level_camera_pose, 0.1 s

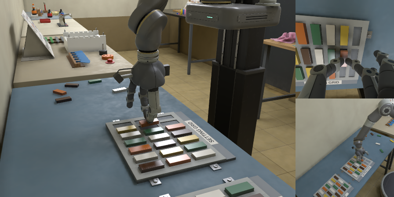R 1 367 798, 1 100 9, -36 -9 93, 1, tips 0 -13 176, 30 94 176, 0 11 178, -30 95 176. Base. Camera 419, 0 37 93, 100 0 0
R500592449501600509464491593001t500500500i500500500m500500500r500500500 B500500500

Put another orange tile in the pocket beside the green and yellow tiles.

R500593449500600509464491593000t500507497m500487495r500501500
